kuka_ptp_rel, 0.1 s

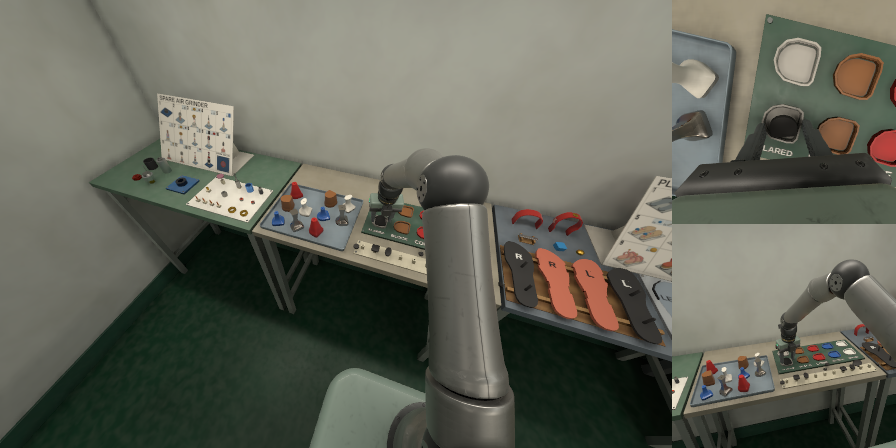R joints -19 50 1 80 -1 40 3, 652 218 35, 15 6 -99, 30 -95 -1, 52. Torso joints 539. Base. Camera 7 176 706, 63 22 -75, 33 -94 0

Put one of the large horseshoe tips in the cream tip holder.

PTP_REL {A1 0.00, A2 0.04, A3 0.00, A4 -0.03, A5 0.00, A6 0.05, A7 0.00}
